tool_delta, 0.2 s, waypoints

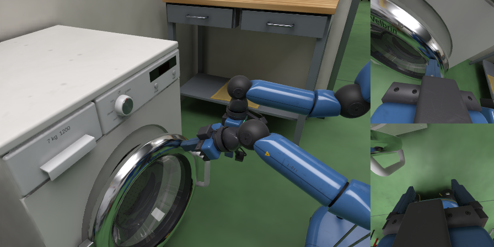R 155 607 762, 0 100 0, 47 0 88, 94. L -10 509 640, -73 50 46, 41 -22 89, 0. Camera 1118, -2 56 83, 100 3 0

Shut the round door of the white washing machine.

R500500500 L512509526501508498500
